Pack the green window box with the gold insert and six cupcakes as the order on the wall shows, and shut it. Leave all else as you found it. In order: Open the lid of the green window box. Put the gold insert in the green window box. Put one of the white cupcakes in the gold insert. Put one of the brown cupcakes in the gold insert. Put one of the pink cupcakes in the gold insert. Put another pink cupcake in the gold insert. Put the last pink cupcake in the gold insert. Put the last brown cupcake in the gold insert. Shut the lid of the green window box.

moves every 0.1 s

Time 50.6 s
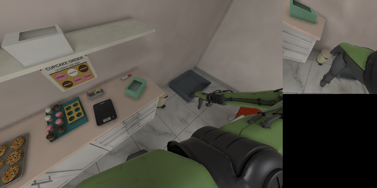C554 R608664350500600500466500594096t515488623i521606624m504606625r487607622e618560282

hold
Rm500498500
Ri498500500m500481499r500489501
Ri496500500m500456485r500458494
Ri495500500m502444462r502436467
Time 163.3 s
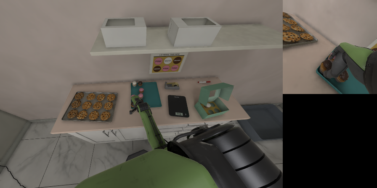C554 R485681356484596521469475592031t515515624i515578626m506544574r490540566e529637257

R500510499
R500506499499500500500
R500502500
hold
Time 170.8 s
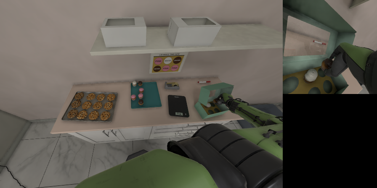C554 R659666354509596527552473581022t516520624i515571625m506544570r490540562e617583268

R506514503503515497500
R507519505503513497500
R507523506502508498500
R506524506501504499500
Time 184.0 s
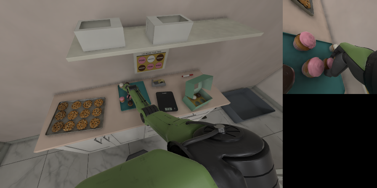C554 R472684393520591538419493558026t515518625i515575625m506543571r490540563e513616301

R500494501
R500488500
R503480499
R508473497499502500500
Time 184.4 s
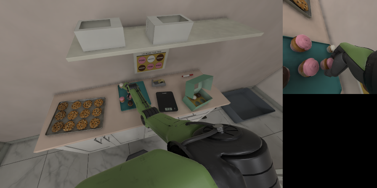C554 R473677393520591537419493559026t515518625i515575625m506543571r490540563e514618298

R521468494499504501500
R534468491500506501500
R544472488500508500500t500504499i500496500m500500499
R549476487500510500500
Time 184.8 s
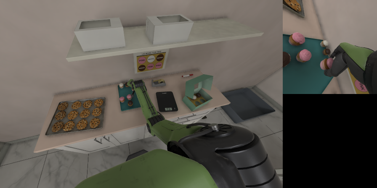C554 R488664388523591535425493566025t515519625i515574626m506543570r490540563e522626291

R551480486500511500500
R551481486500512500500
R552482485500512500500
R552483485499513500500
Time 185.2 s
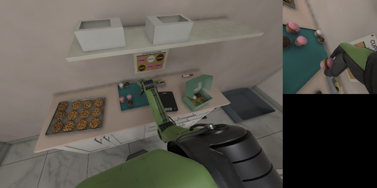C554 R510656381528591531438493578025t515519624i515574626m506543570r490540563e536631284

R553484484499514500500
R552484484500515500500
R552484484500515500500
R551484483499516499500
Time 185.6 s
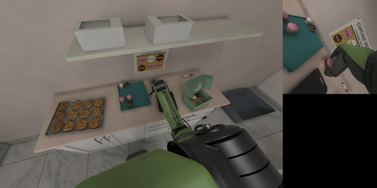C554 R532649374533591524457492590024t515519624i515574626m506543570r490540563e554631279

R551483483499517499500
R551483483500518499500
R550484483500519499500
R549484482501520499500
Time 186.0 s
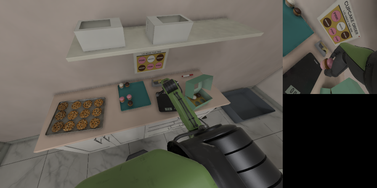C554 R553643365539591514483493598024t515520624i515574626m506543570r490540563e574626277

R547485482501520498500
R545486483502519497500
R544486484503519497500
R543487485504519497500
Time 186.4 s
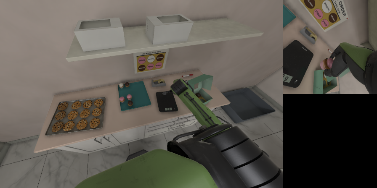C554 R573637358545589505511489599024t515520624i515574626m506543570r490540563e592615275

R543488485505519496500
R544489486505518495500
R547492489507517494500
R549497493508516494500i501496500
